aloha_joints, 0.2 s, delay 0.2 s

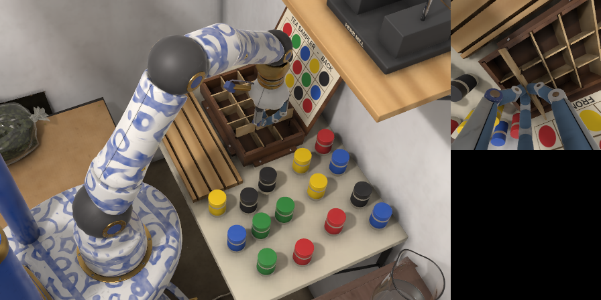R joints 11 27 15 102 -7 51 -6, 535 16 942, 2 3 -100, 97 23 2, 0, tips 0 -7 145, 8 5 147, -5 2 146. Torso joints 520. Base. Camera -131 -556 2054, 39 42 -82, 74 -67 1
[0.193, 0.467, 0.269, 1.776, -0.118, 0.887, -0.111, 0.00, 0.000, -0.007, 0.145, 0.008, 0.005, 0.147, -0.005, 0.002, 0.146, 0.520, 0.000, 0.000, 0.000]

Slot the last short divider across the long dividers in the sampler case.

[0.188, 0.488, 0.265, 1.786, -0.124, 0.856, -0.106, 0.18, 0.000, 0.014, 0.131, -0.021, -0.012, 0.122, 0.021, -0.012, 0.123, 0.520, 0.000, 0.000, 0.000]
